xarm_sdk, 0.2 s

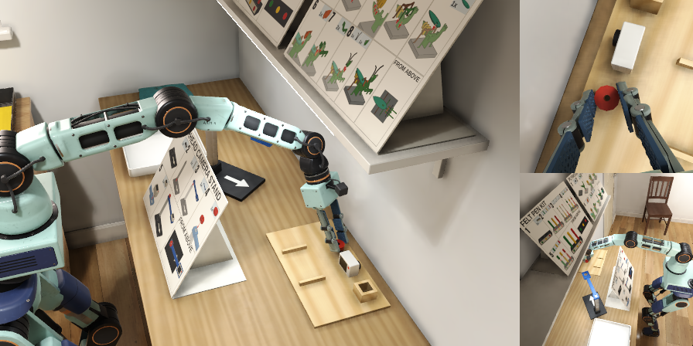R 771 -99 806, 22 -34 -92, -83 -56 0, 32. Base. Camera 225 -1049 1788, 27 77 -58, 95 -32 0
arm.set_servo_cartesian([771.4, -99.1, 806.2, 179.7, -23.7, -55.9])
arm.set_gripper_position(195)
base.move(0.0, 0.0, 0.0)

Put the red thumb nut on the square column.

arm.set_servo_cartesian([766.1, -94.2, 842.2, 180.9, -22.7, -55.3])
arm.set_gripper_position(7)
base.move(-0.1, 0.0, 0.0)
